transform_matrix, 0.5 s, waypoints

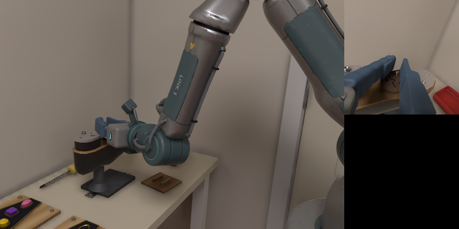R 636 87 161, 95 -30 -8, -31 -94 -12, 16. Camera 50 686 438, 52 -80 -28, -83 -55 4
matrix: 0.038 -0.312 0.949 0.636 -0.135 -0.943 -0.305 0.087 0.990 -0.116 -0.078 0.161; gripper: 0.016

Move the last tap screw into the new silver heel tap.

matrix: 0.038 -0.313 0.949 0.636 -0.137 -0.942 -0.305 0.087 0.990 -0.118 -0.078 0.157
